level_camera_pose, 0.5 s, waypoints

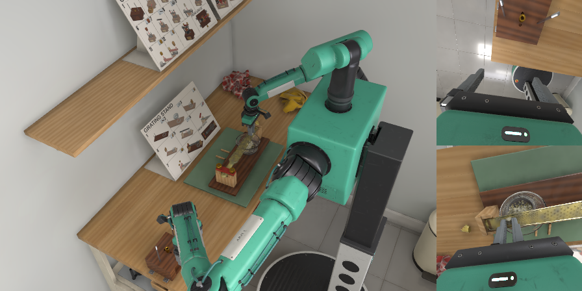R 84 1369 1503, 0 100 -1, -46 -1 -89, 13. L -170 1282 804, 1 100 0, 51 0 86, 110. Base. Camera 1483, -4 69 72, 100 6 0
R521842626500600499454499411013 L458821451501600500551500586110 B500500500

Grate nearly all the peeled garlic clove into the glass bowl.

R521843626500600499454500411020
